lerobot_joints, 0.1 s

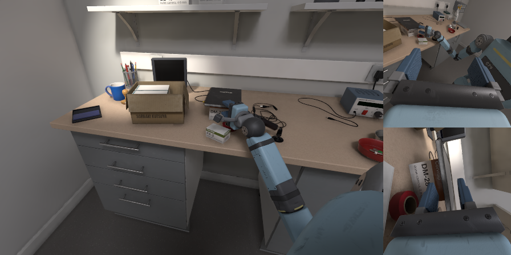R joints 0 23 31 119 -160 39 -86, 534 -622 1088, 94 -35 0, 0 0 100, 40. L joints 62 12 -25 96 -64 78 -25, 546 32 1360, -33 -94 -8, -94 32 13, 94. Torso joints 319. Camera 134 -60 1411, 63 -57 -53, -67 -74 0
{"right_j1.pos": -0.3, "right_j2.pos": 23.3, "right_j3.pos": 31.5, "right_j4.pos": 119.2, "right_j5.pos": -159.8, "right_j6.pos": 38.8, "right_j7.pos": -85.7, "right_grip.pos": 43, "left_j1.pos": 62.3, "left_j2.pos": 11.9, "left_j3.pos": -24.8, "left_j4.pos": 96.0, "left_j5.pos": -64.2, "left_j6.pos": 78.2, "left_j7.pos": -25.2, "left_grip.pos": 100, "t1.pos": 318.5}

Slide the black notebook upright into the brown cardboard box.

{"right_j1.pos": 1.9, "right_j2.pos": 24.0, "right_j3.pos": 30.2, "right_j4.pos": 116.3, "right_j5.pos": -160.2, "right_j6.pos": 37.9, "right_j7.pos": -85.9, "right_grip.pos": 38, "left_j1.pos": 62.3, "left_j2.pos": 11.9, "left_j3.pos": -24.8, "left_j4.pos": 96.1, "left_j5.pos": -64.2, "left_j6.pos": 78.2, "left_j7.pos": -25.2, "left_grip.pos": 100, "t1.pos": 318.5}
